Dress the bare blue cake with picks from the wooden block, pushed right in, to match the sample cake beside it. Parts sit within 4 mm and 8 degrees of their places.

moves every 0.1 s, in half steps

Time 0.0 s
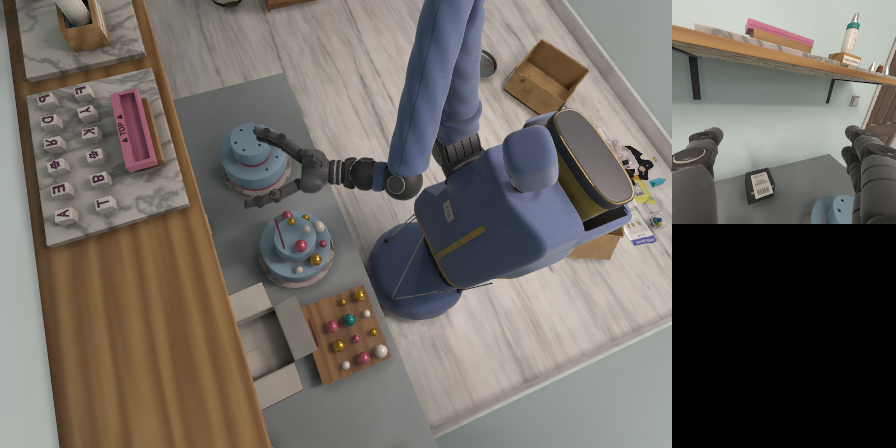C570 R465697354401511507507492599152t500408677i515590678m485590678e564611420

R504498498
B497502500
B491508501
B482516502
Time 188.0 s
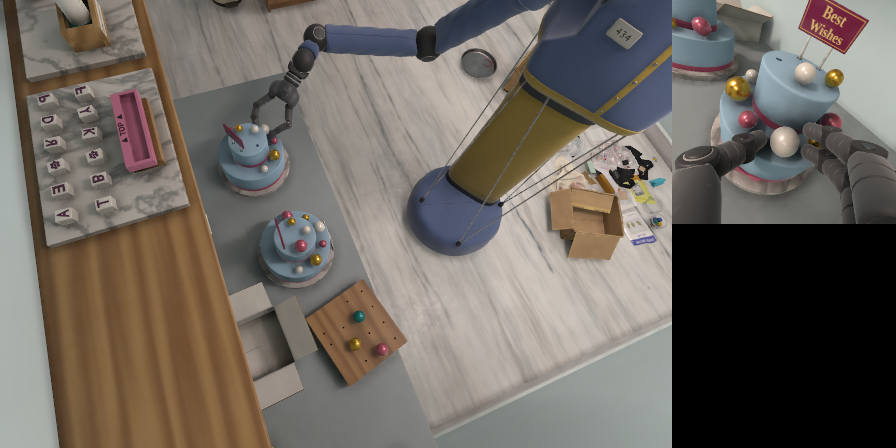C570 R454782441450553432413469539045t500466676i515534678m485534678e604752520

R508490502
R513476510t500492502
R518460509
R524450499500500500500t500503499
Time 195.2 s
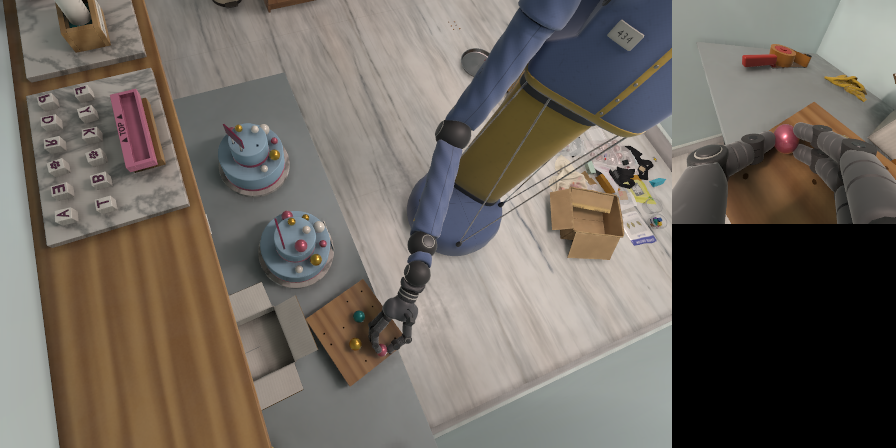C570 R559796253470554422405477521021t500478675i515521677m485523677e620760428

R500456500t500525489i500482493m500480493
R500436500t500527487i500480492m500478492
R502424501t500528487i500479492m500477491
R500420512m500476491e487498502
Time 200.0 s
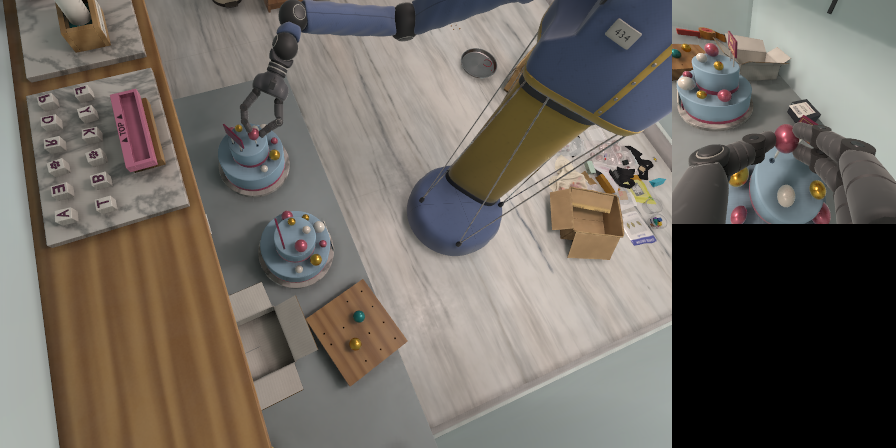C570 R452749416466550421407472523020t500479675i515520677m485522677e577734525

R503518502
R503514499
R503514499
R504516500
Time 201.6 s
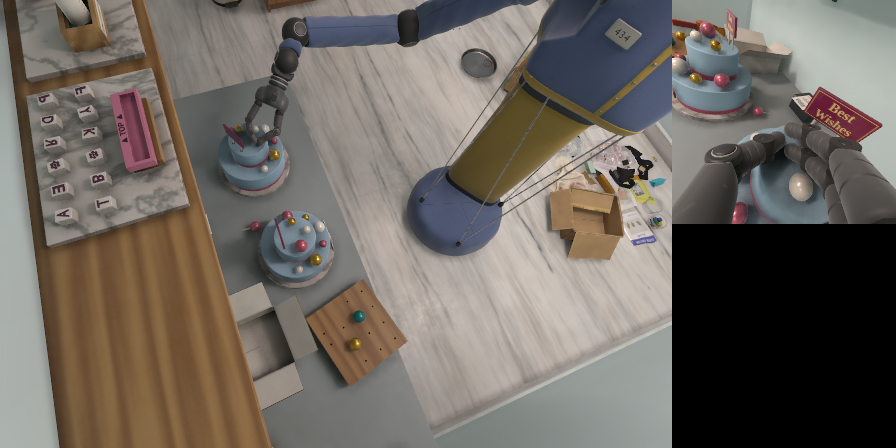C570 R451762416465549420407471523000t500491677i515509678m485511679e582739523

Ri500497500m500495500
R507484504t500497500i500502500m500499500
R508468510t500485501i500514501m500512500
R514456511501502503500t500476500i500524500m500523500
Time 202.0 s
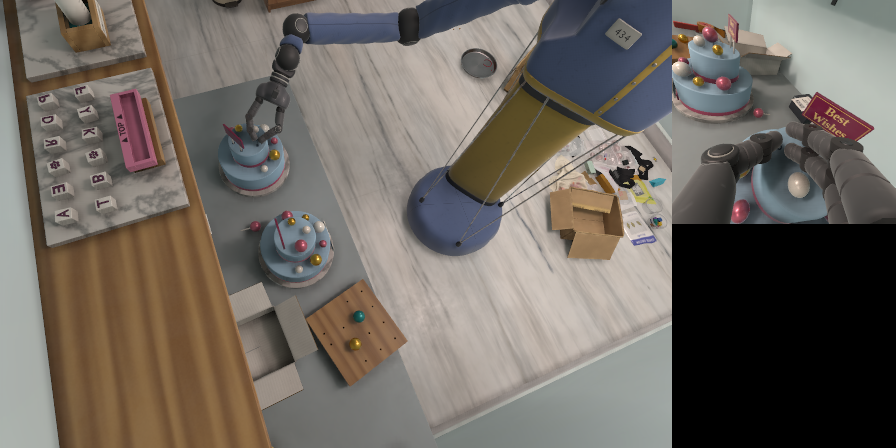C570 R452759417465549420407471524010t500483677i515515679m485515679e582738524

R521456508502504508500t500478500i500522500m500522500
R533462497507506516500
R542464481513510524500
R545470464519514530500
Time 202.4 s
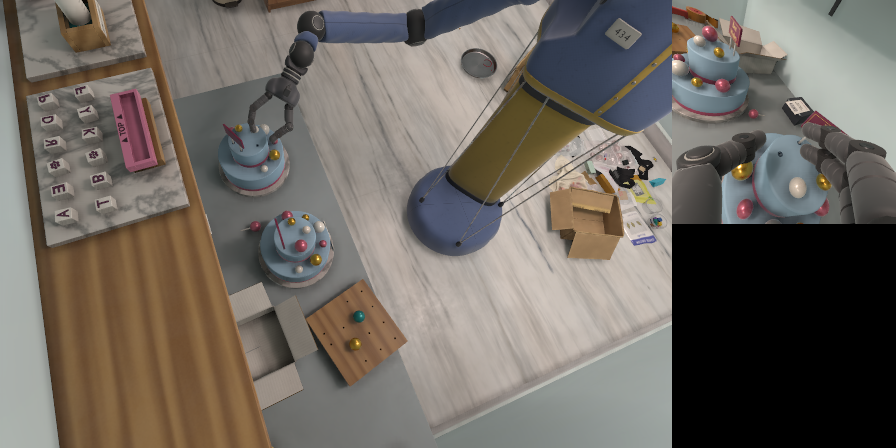C570 R459751416453549426413457526045t500465677i515533679m485533679e589742527

R541478452521514531500
R536488445522512530500
R530496443525510527500
R527500441528506527500
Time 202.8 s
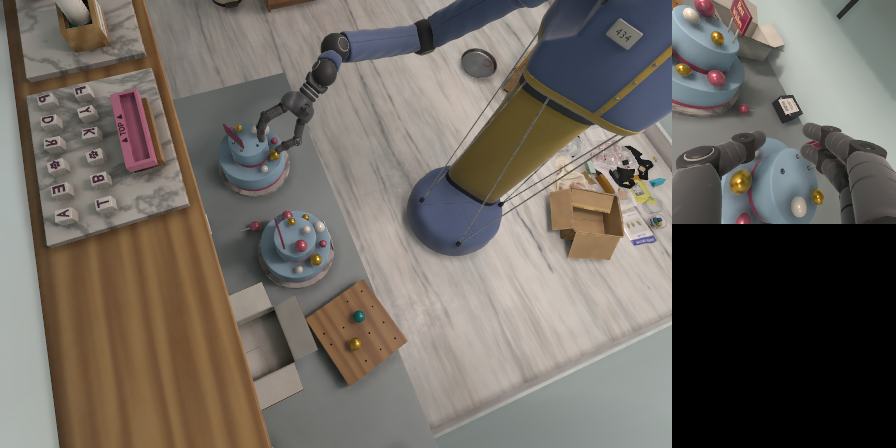C570 R465750405438550439427436523046t500465677i515533679m485533679e598748524

R522500441532504524500
R518504440532502520500
R512506439533498518500
R503510441536494515500
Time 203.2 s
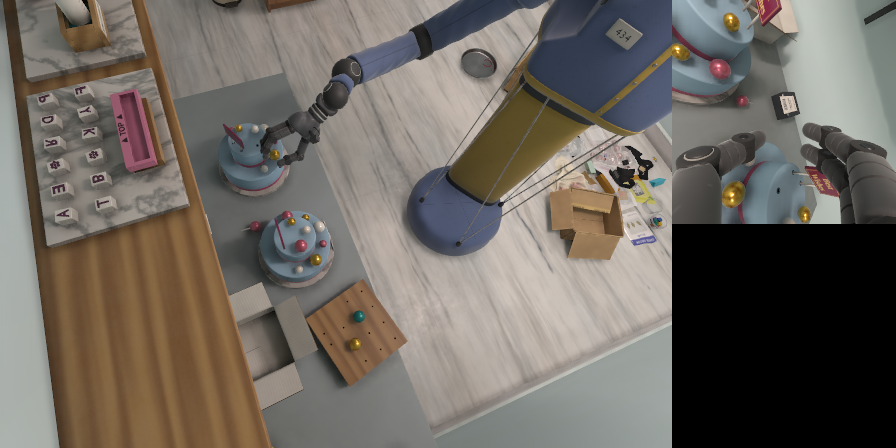C570 R468751394431553450436424508046t500465677i515533679m485533679e596749519

R494512445535490512500
R489514449534486509500
R484516453534482507500
R478516459533478504500
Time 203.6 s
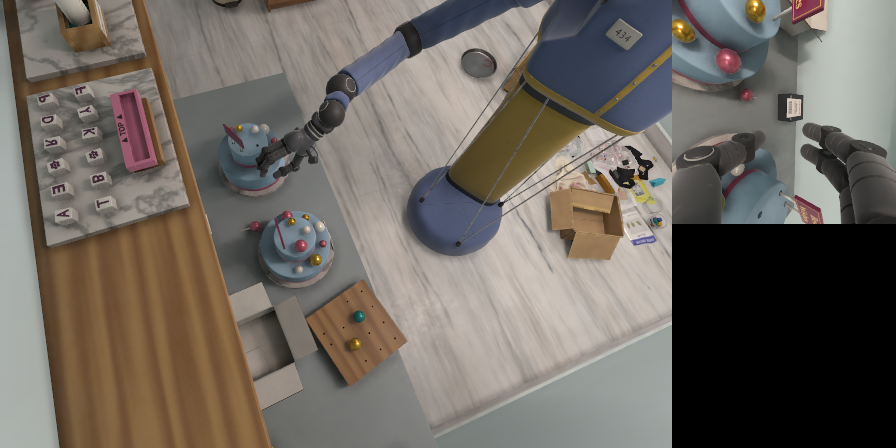C570 R465755383431559458443420482046t500465677i515533679m485533679e582743514

R475518461532476501500
R473518464530474497500e436470451
R472516469526472495500e438468448
R470516472525470494500
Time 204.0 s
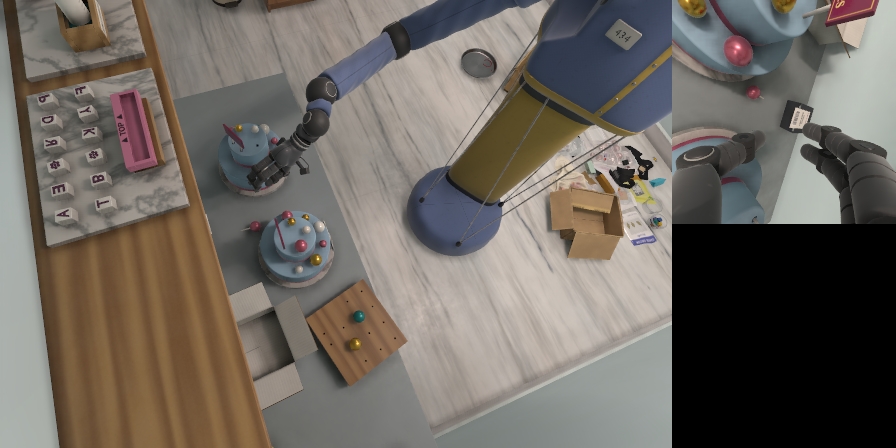C570 R458761374440569460450428452046t500465677i515533679m485533679e569736505

R470516472523468493500
R468516476521468492500
R467516477522468490500
R468520476521468489500
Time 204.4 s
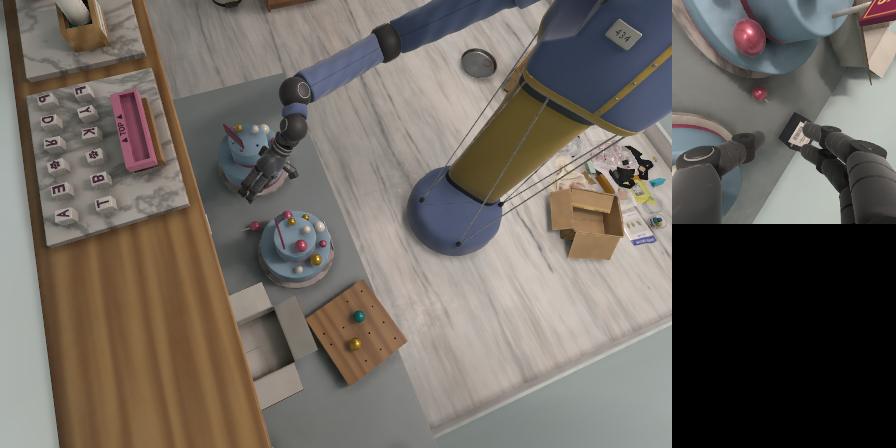C570 R452765369451577459459439433046t500465677i515533679m485533679e558729493

R466520475519468488500
R470524477520468486500
R471524478518468485500
R475528475519470484500
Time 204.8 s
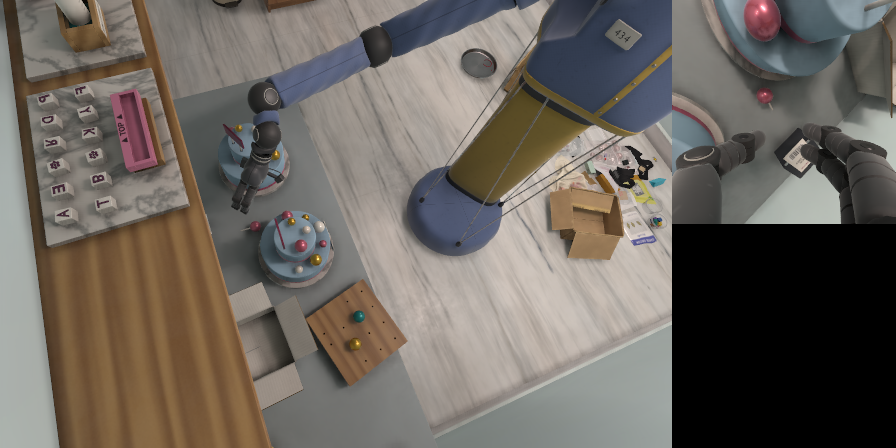C570 R445772363468586461472452417046t500465677i515533679m485533679e546718478

R479534477519470484500e454440392
R488540478521470485500e462440385
R498546480523472486500e470440381
R510550483524474487500e475436384
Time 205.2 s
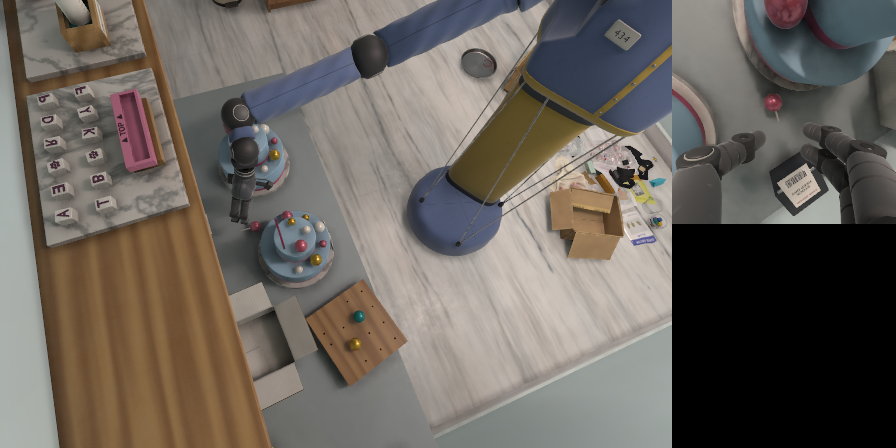C570 R442781359486594469487468406046t500465677i515533679m485533679e539706456

R523552489524476487500e479436389
R528544496520482491500
R531532500511492497500
R520518505
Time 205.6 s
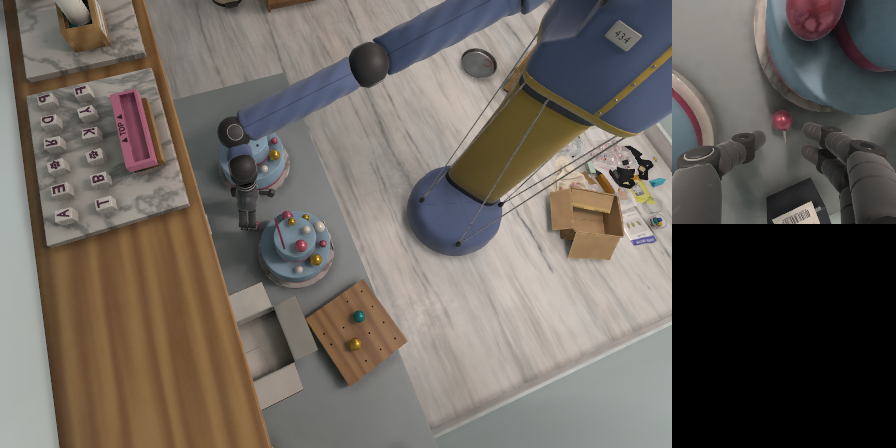C570 R448793358496598481498481402046t500465677i515533679m485533679e538700443

R511506505
R504496500500500500500
hold
hold
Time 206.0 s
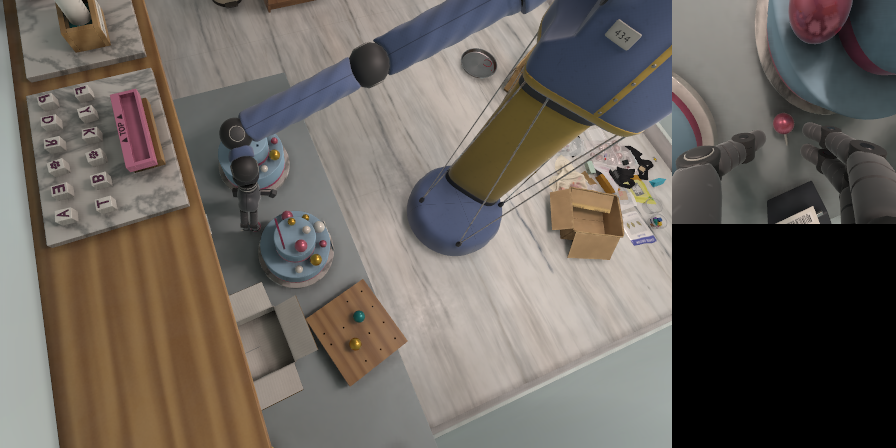C570 R448793357496598482499482402046t500465677i515533679m485533679e538701443

R506502499
R507510497
R508524495
R509534494
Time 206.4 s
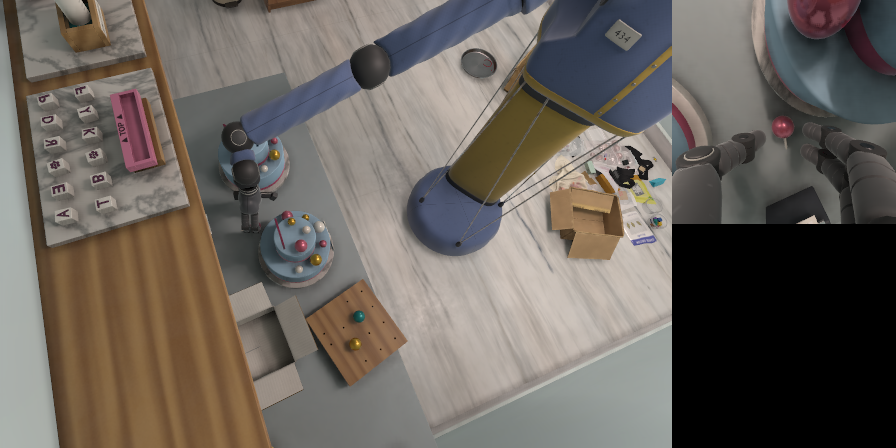C570 R448796357496598482499481402046t500465677i515533679m485533679e539701442

R506540494
R505538496
R504532498
R504524500
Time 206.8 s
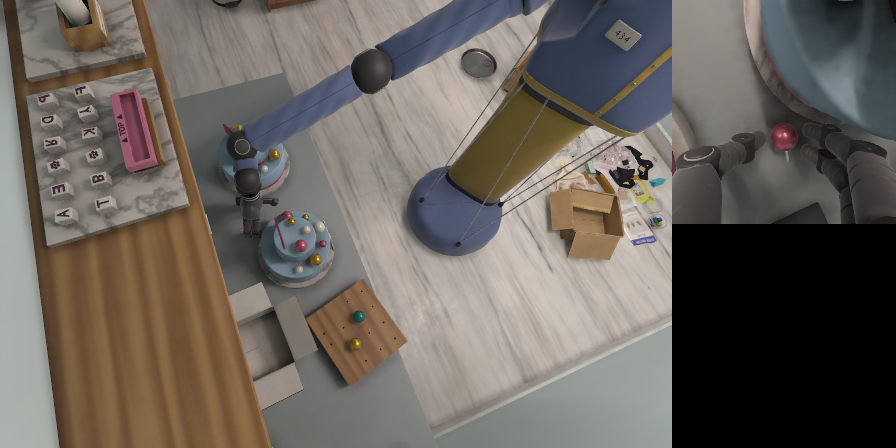C570 R448806355496598482498482402046t500465677i515533679m485533679e540702439

R504514500
R506508501
R506502499
hold
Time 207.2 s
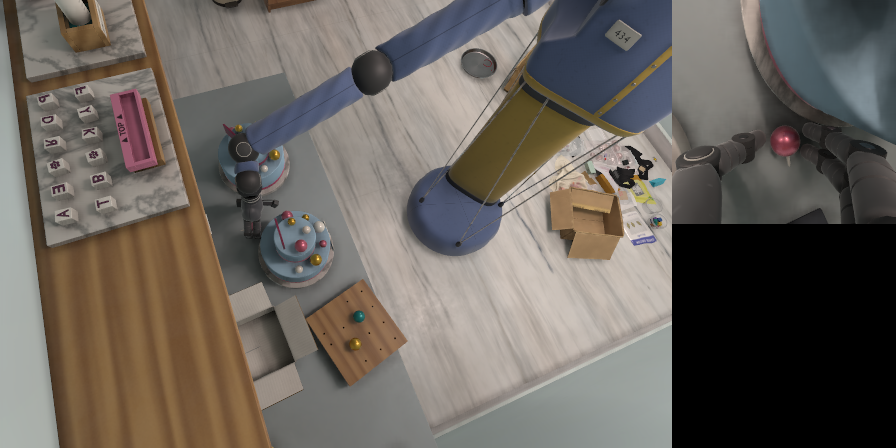C570 R448809355496598482499482402046t500465677i515533679m485533679e540702438

hold
hold
Rt500506500i500494500m500494500
hold
Rt500506500i500494500m500494500
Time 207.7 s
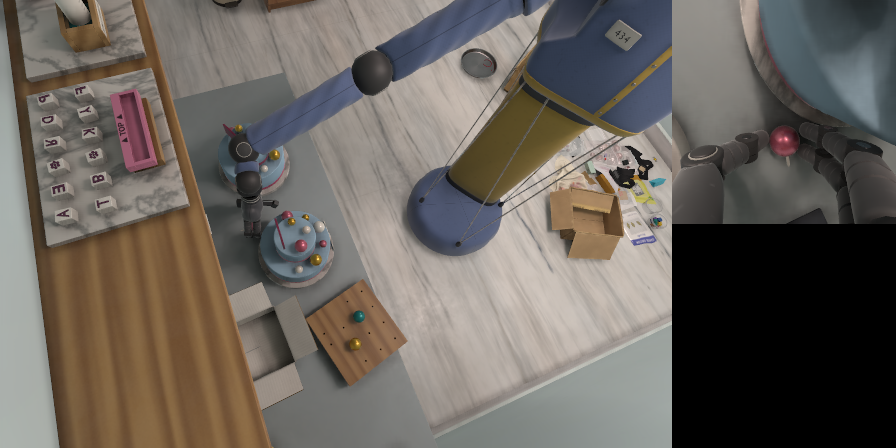C570 R448809355496598482498482402036t500470677i515528679m485529679e540702437

Rt500506500i500494500m500494500
Rt500502500i500494500m500498500
Rt500502499i500498499m500497499
R505496503t500511496i500492497m500490497
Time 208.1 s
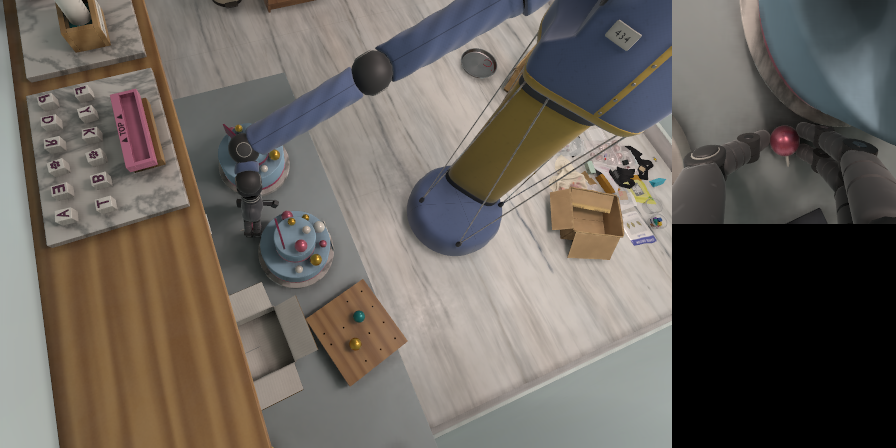C570 R448809355496598482498482402032t500471677i515525678m485527679e540702437

Rt500519493i500487495m500485495
Ri500488496
hold
hold
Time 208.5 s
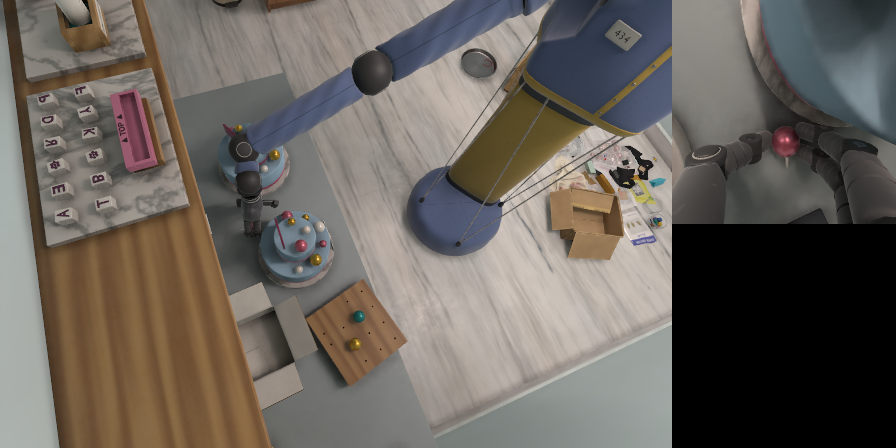C570 R448809355496598482498482402027t500475676i515523677m485525678e540702438

R506492501t500515495
R506488501
R503480502
R502470504
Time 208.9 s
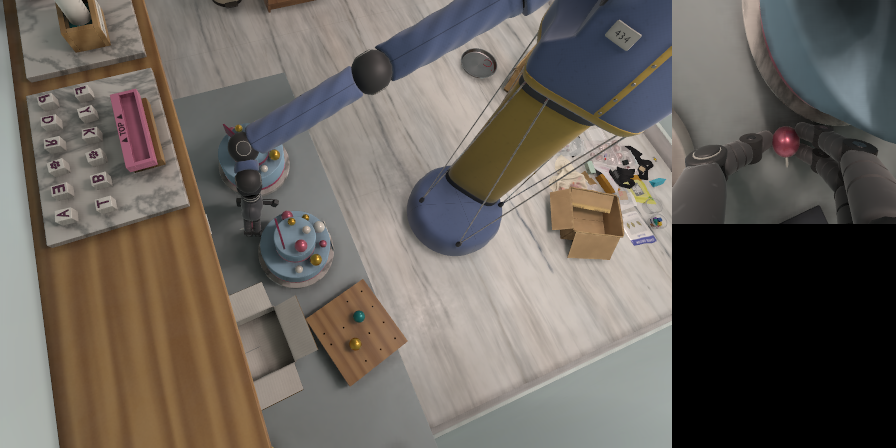C570 R448807355496598482499482402026t500475676i515523677m485525678e540702438

R502462504
R503456507
R501450506
R501452506i500489496m500486495
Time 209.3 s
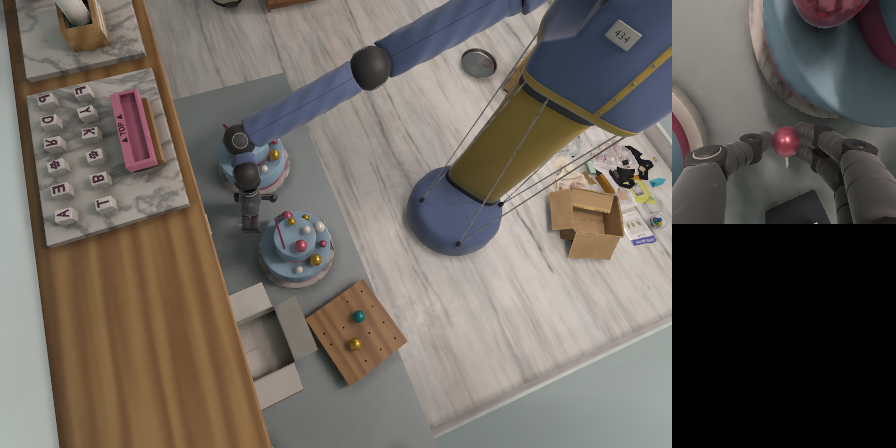C570 R448798356496598482498481402026t500475676i515523677m485525678e539702442

R502470504t500515495m500485495
hold
R506496501i500489497
Rt500514495i500490497m500487496
hold
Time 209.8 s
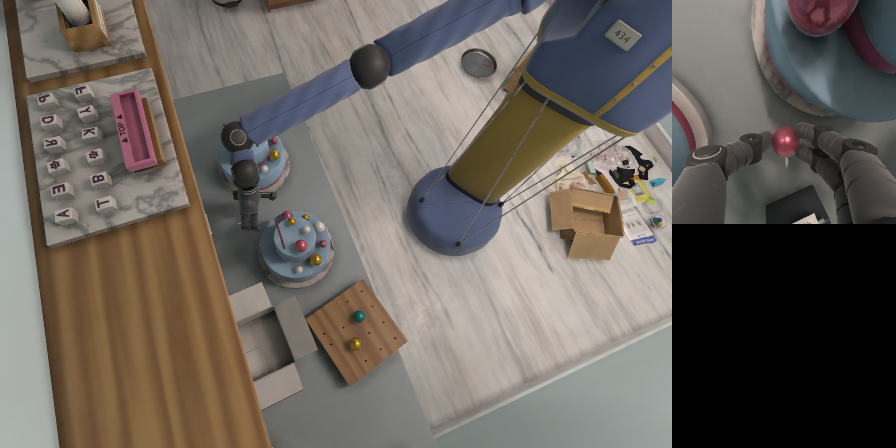C570 R448796357496598482498481402026t500475676i515523677m485525678e538701442

hold
hold
hold
R506494501
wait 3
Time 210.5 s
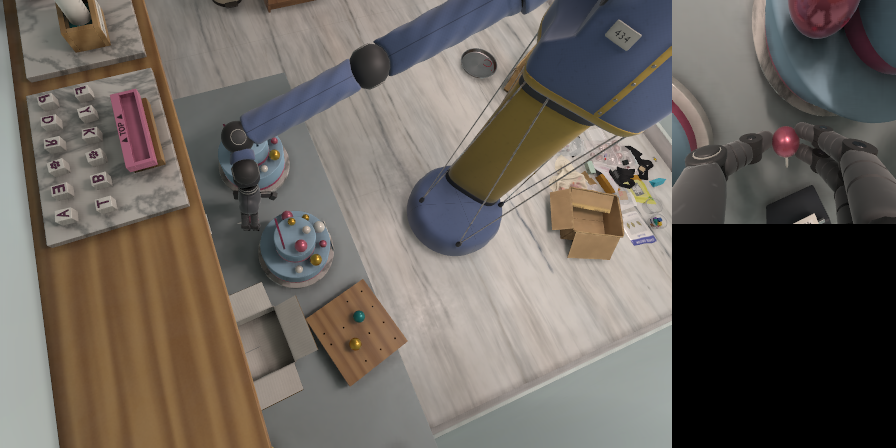C570 R448796357496598482498482402026t500475676i515523677m485525678e538701442

R500478500
R497464501497504501500
R496456502491516499500
R500458504486528501500t500515495i500489497m500485495
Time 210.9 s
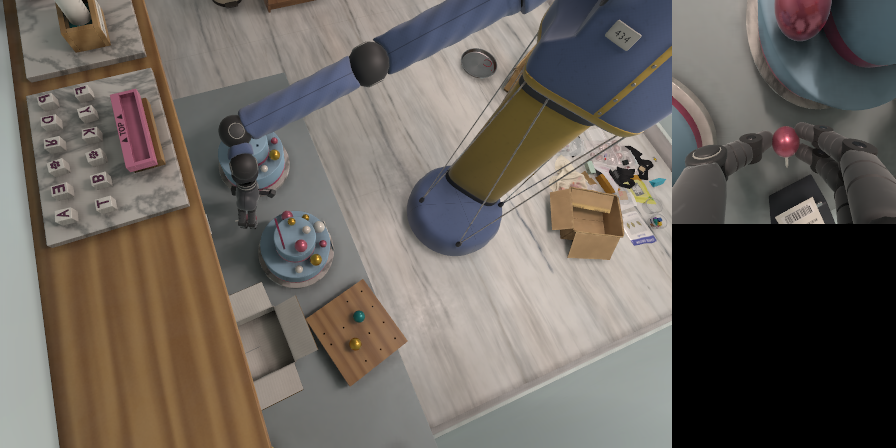C570 R447790357495597478491478403026t500475676i515523677m485525678e538701445

R499456506481534500500
R502460508481534500500
R504462509480534502500t500518494i500488496m500484495
R508466510480534502500t500520492i500486495m500482494
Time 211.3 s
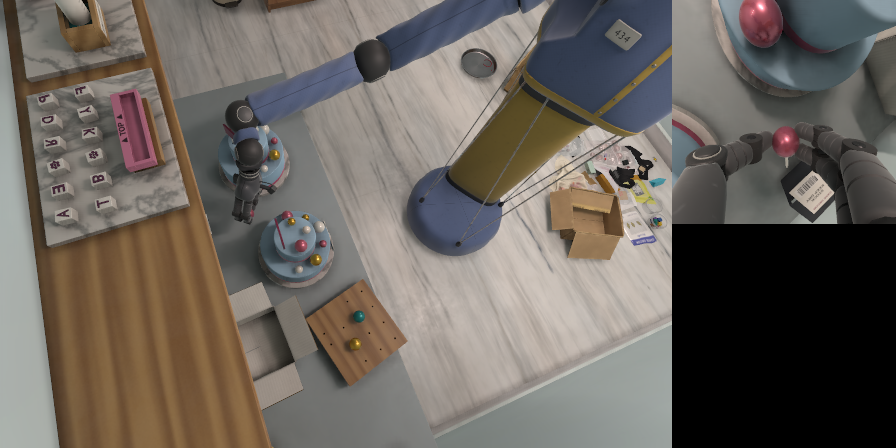C570 R446782358487594467468465412026t500475676i515522677m485525678e541710456

R509468512481534500500t500521492i500485495m500481494
R508468514479534499500m500481493
R508468514479534499500e533546534
R508470514481536500500
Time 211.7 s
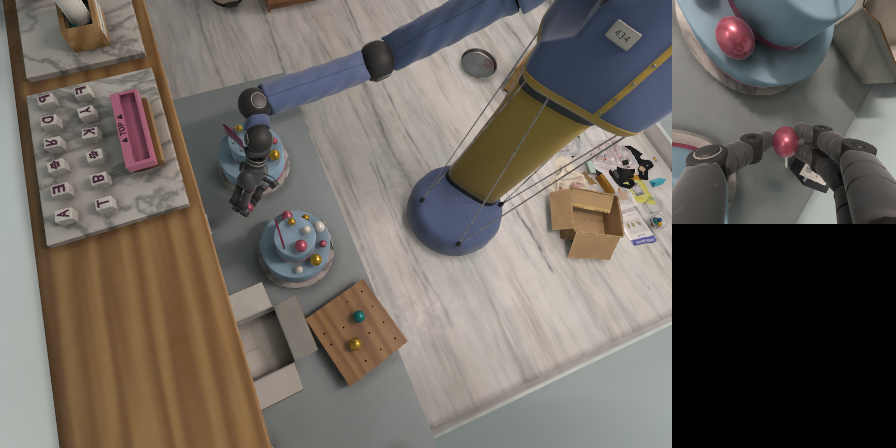C570 R447776361478589459447454429025t500476676i515522677m485524678e548720466

R510472513481534500500
R510472513480534502500
R509472515480534502500
R512472515481534500500
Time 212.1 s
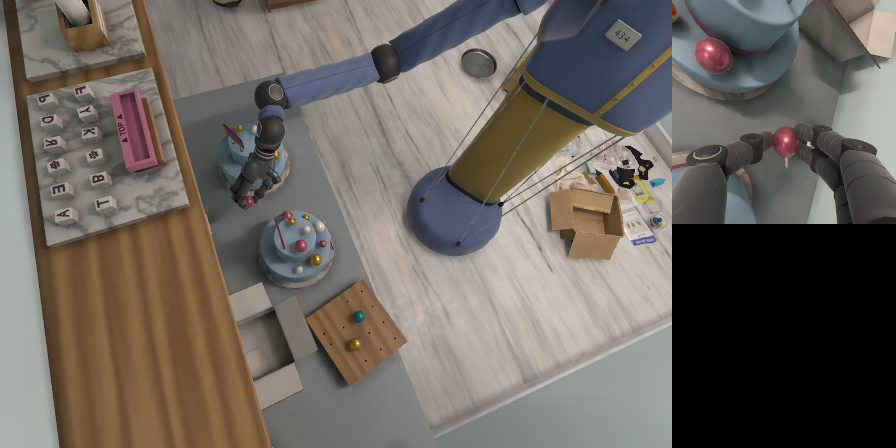C570 R448771364469583455433447448025t500476676i515522677m485524678e556730473

R512474515481534500500
R509474515480534502500
R509476515478534501500
R511476516478534501500
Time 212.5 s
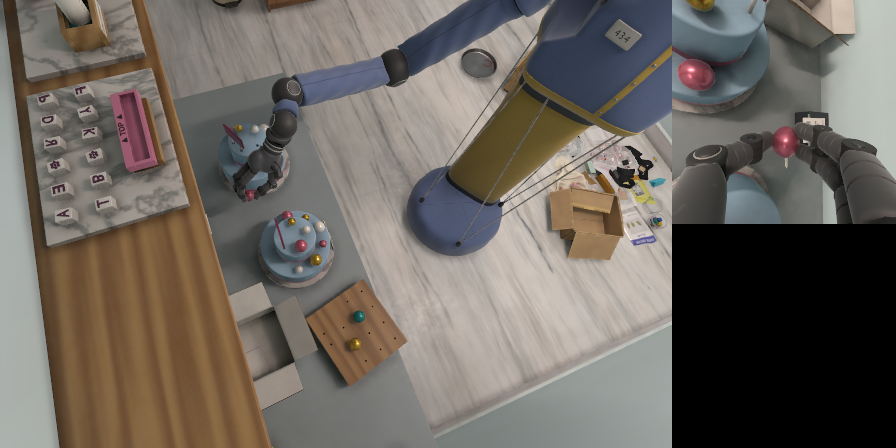C570 R449765367456576452422441478025t500476676i515522677m485524678e566739478

R510476518480534502500
R510476518481534500500
R510476518478532501500
R512480519478532501500
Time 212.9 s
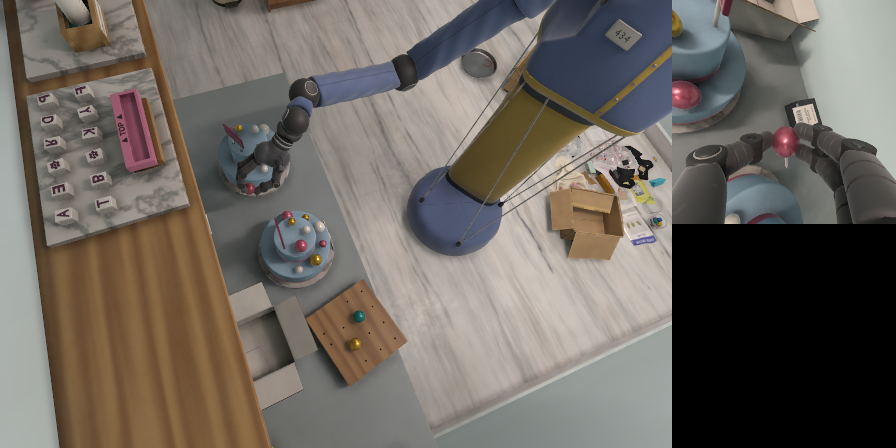C570 R450761371445569453420441507025t500476676i515522677m485524678e577747480

R511480521480534502500
R512478519480534502500
R511480521477532503500
R511480521477532503500
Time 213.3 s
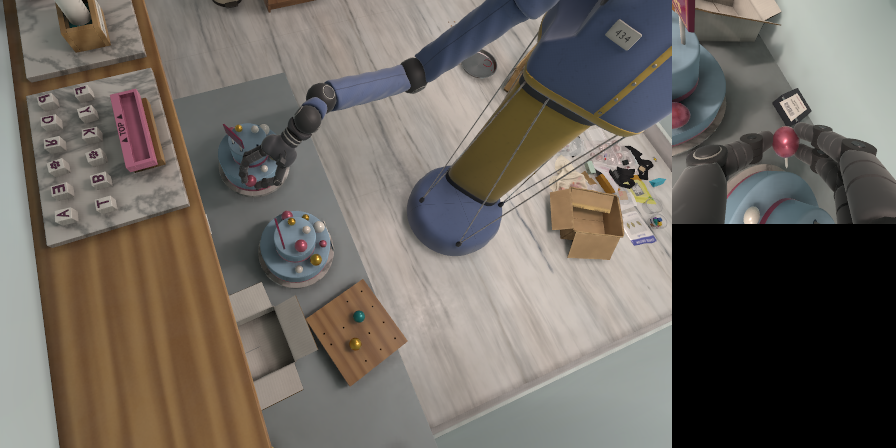C570 R451757376435563457424445535025t500476676i515522677m485524678e587753483

R510482522477534503500
R511482523477534503500
R511482523477532503500
R510482525477532503500e517506522
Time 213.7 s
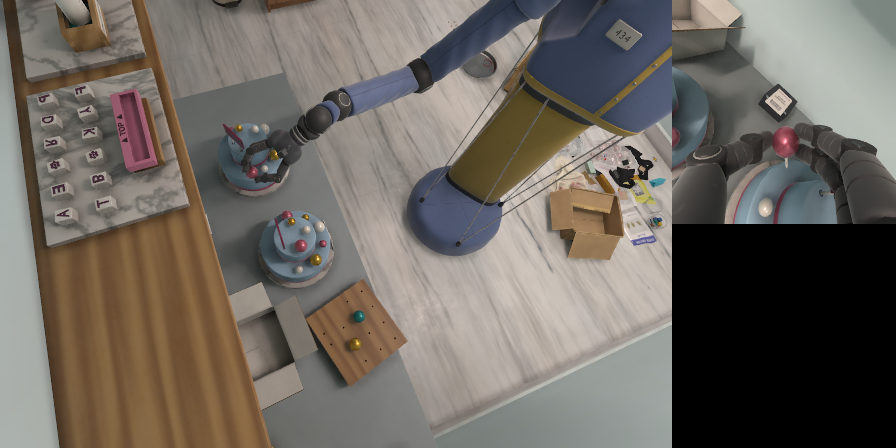C570 R453754381425556464436452560025t500476676i515522677m485524678e594757487

R509484524477532503500e512502522
R509484527477532503500
R509484527476532504500
R509484527476532504500
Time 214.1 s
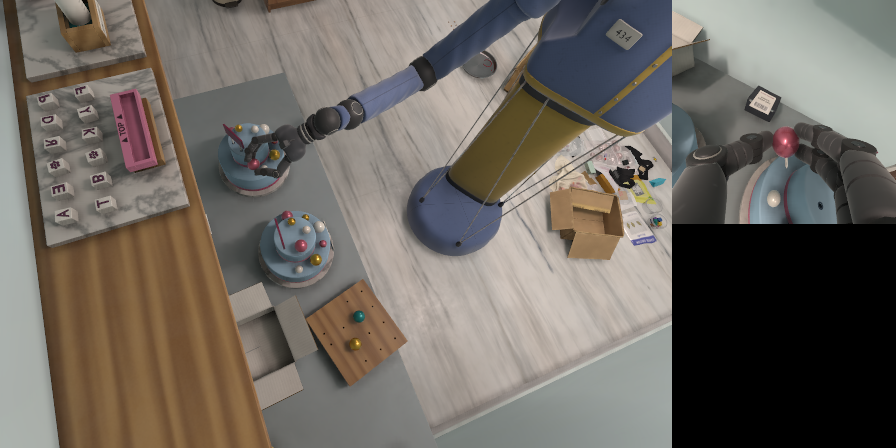C570 R454751386419551472450463578025t500476676i515522677m485524678e598758490

R509484527476532504500
R510486530476532504500e504502498
R509486531476532504500e502504492
R506486532476530504500e504506482
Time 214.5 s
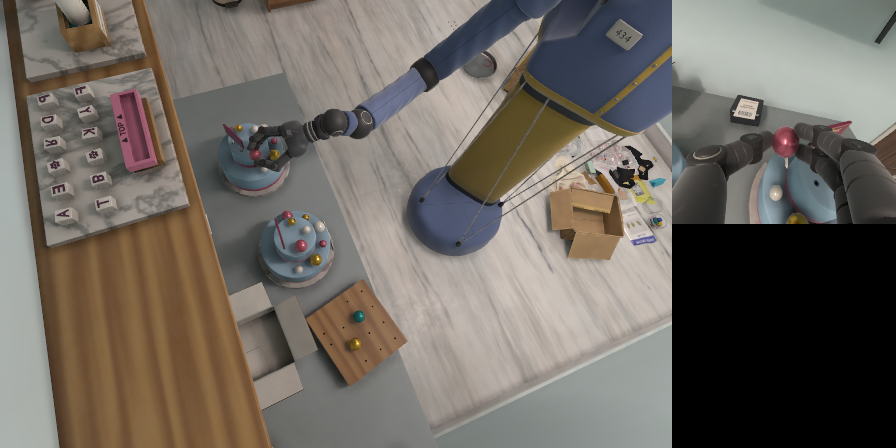C570 R455749393412545482470477593025t500476676i515522677m485524678e600759490

R506486532475530503500e508508472
R505486534475532503500e508506467
R503486537475532506500
R499488539475532506500
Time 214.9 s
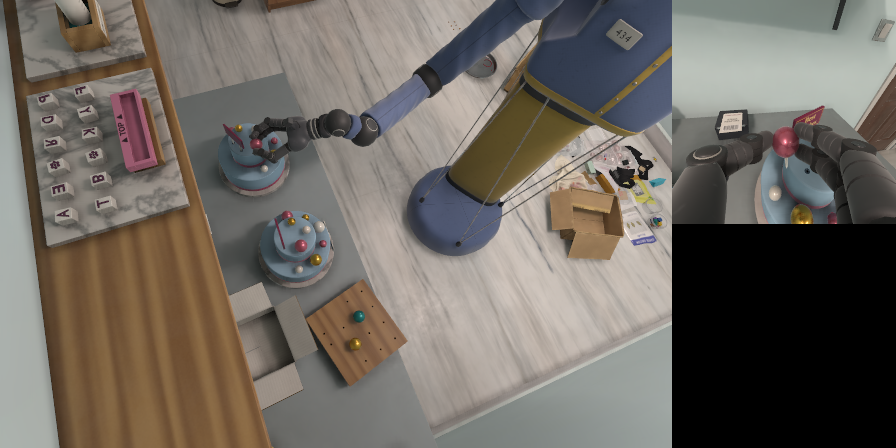C570 R455746402409540495494498600025t500476676i515522677m485524678e602760485

R496490540475530506500
R493490542477528507500
R493494542485520505500
R492494535e497500505
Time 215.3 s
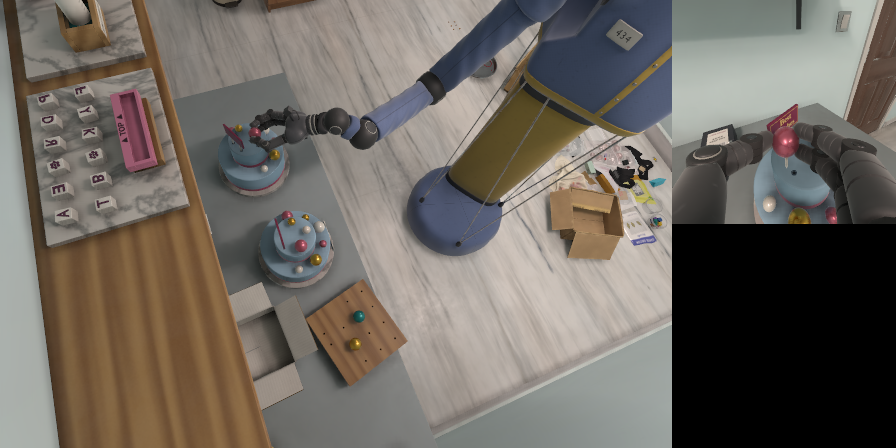C570 R454746410407538504509512599025t500476676i515522677m485524678e606762479

R495494523t500518493i500488496m500483494e493498512
R499496509500502500500t500514495i500492497m500487495e494498506
Re497498498
R504496498500500500500
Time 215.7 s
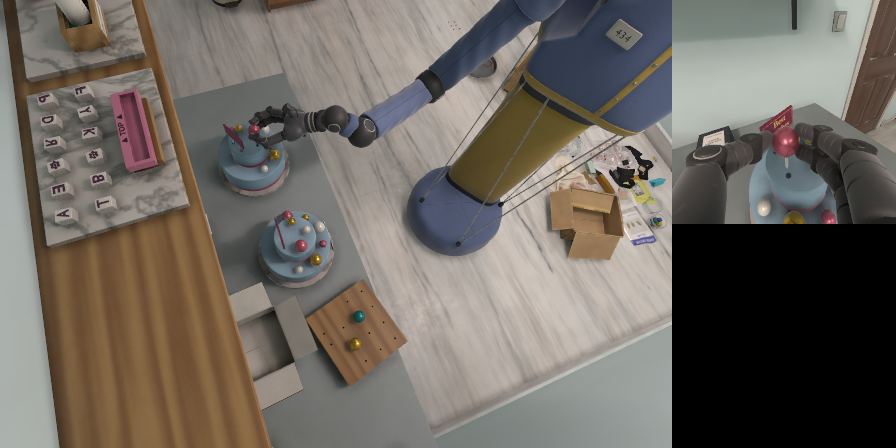C570 R453746413407538505511512599026t500475676i515522677m485525678e605762480

Rm500486496
hold
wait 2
R502496501
hold
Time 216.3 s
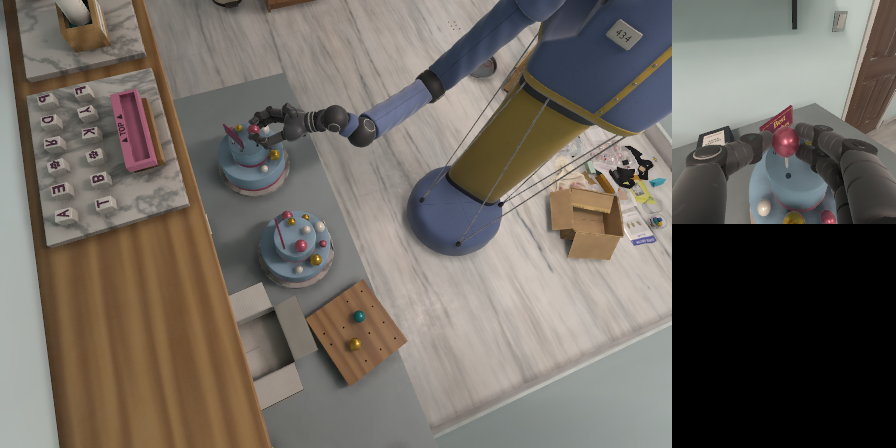C570 R452746413407538505510512599026t500475676i515523677m485525678e605762480

hold
R503496499
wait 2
R503506502
R503516502
R502520501
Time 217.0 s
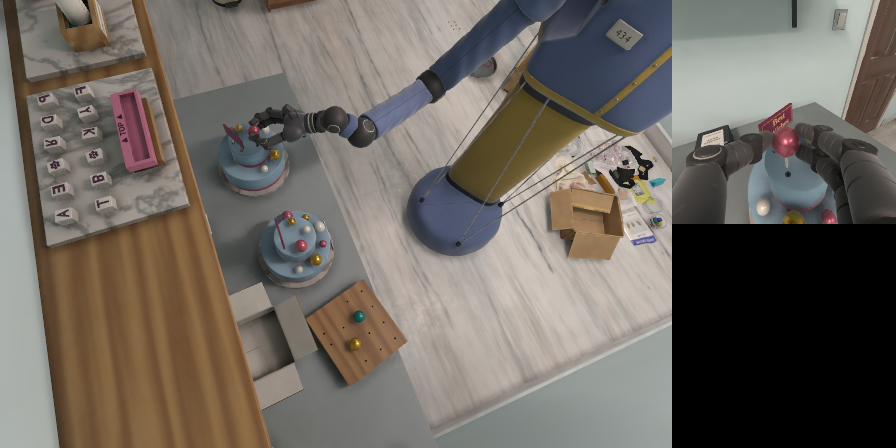C570 R452748413408538505510512599026t500475676i515523677m485525678e606762481

R503518499
R504512500
R504506500
hold
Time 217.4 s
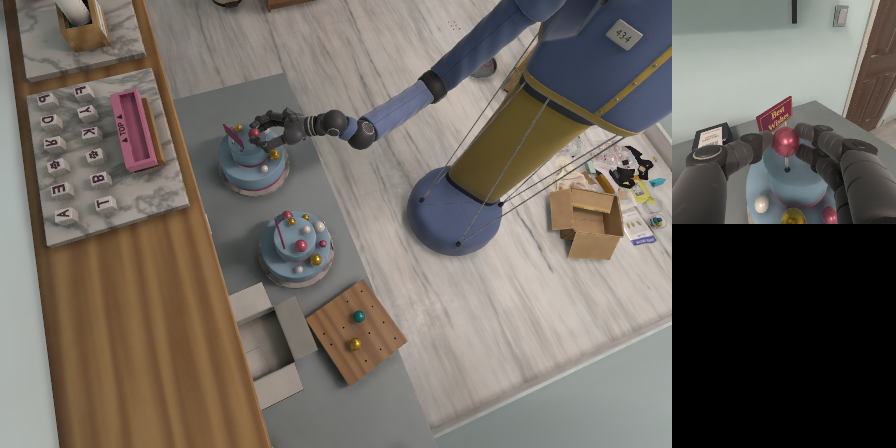C570 R452751413407538505510512599026t500475676i515523677m485525678e608763481

hold
hold
R504500500t500518493i500488496m500482494
R504506500t500519493i500487496
R503508502
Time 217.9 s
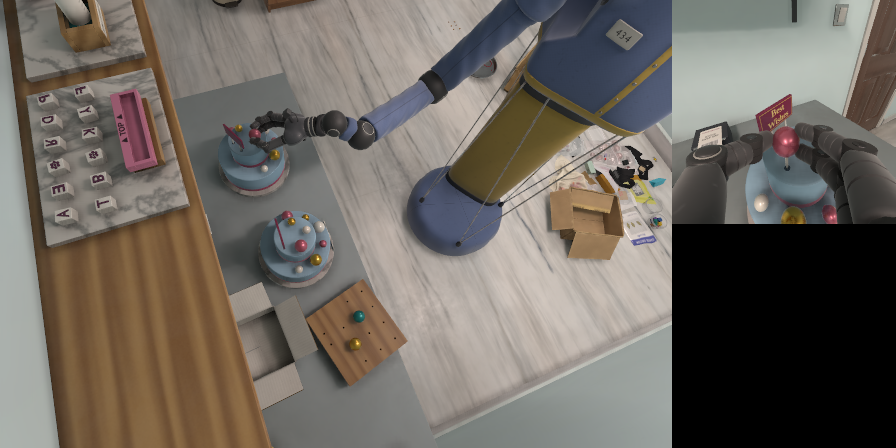C570 R452752413408538505510512599025t500476676i515522677m485525678e608763481

R502508501i500487496
R503510499e499500506
R503516499t500522491i500485495m500480493
R503520499t500525489i500482494m500478491
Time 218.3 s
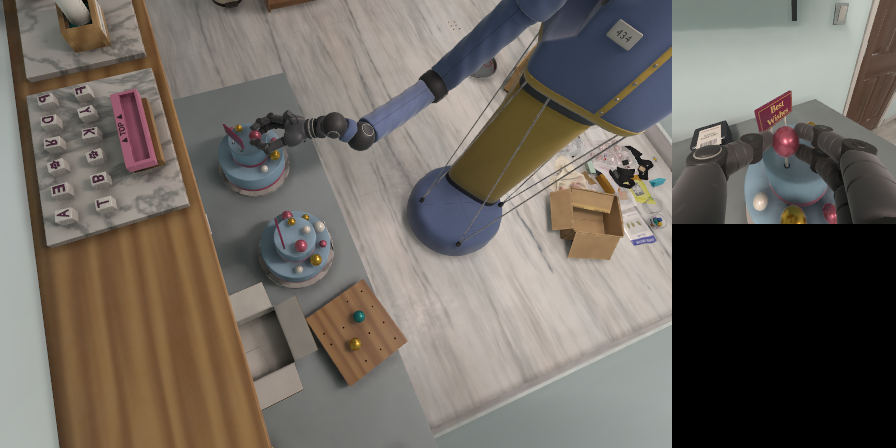C570 R452754413407537505510512599025t500476676i515522677m485524678e608763482

R503524499t500527488i500480493m500476491
R504524500m500476491
R503524502i500481493
R503520502
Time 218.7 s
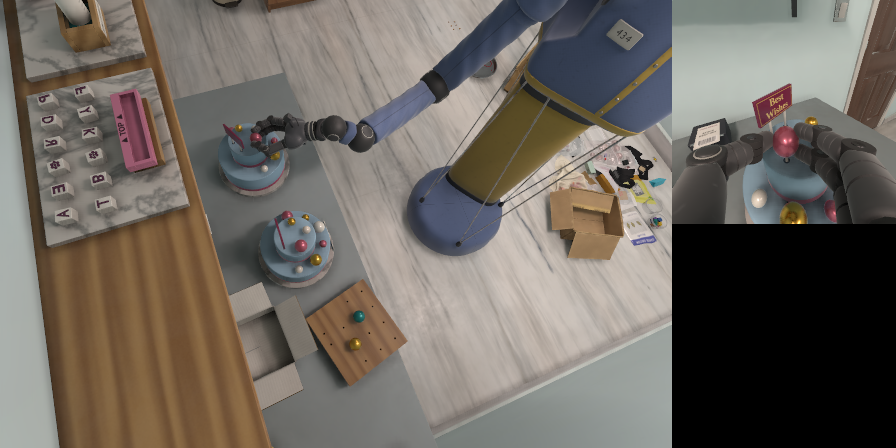C570 R452758413407537505510512599024t500476675i515521677m485523677e610764482

R504516500
hold
hold
hold
